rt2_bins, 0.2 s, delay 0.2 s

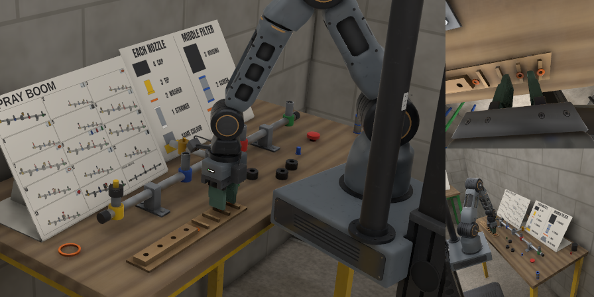R 277 246 40, 0 -1 -100, 22 -98 1, 29. Base. Camera -771 1222 798, 67 -62 -41, -66 -75 5

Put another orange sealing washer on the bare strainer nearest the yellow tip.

0 128 128 128 128 128 128 177 128 128 128
